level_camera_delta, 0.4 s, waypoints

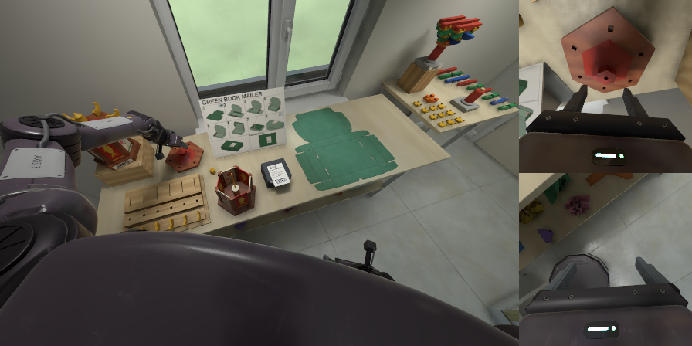R 294 682 47, 7 94 33, 97 0 -22, 110. L -408 678 571, 4 91 40, -99 0 12, 66. Base. Camera 770, 0 85 52, 100 0 0

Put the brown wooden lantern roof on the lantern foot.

R500500500500500500500 L500539501500501500500 B500500500
